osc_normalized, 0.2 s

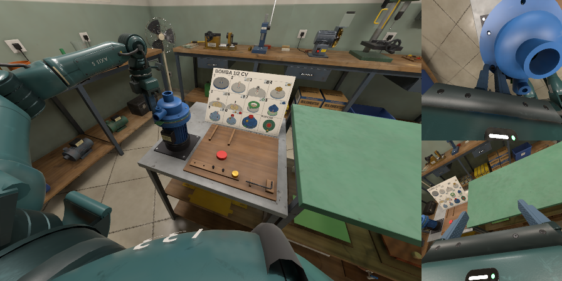R 214 -502 483, 86 4 -50, -4 -99 -14, 110. L 495 420 210, 0 -1 -100, -36 -93 1, 14. Base. Head 20 42. Camera 107 29 494, 69 26 -68, 35 -94 0

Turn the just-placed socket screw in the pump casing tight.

[0.000, 0.000, 0.000, 0.000, 0.000, 0.000, -1.00, 0.005, 0.007, 0.001, -0.009, -0.003, -0.263, 1.00, 0.000, 0.000, 0.000, 0.000, 0.000]
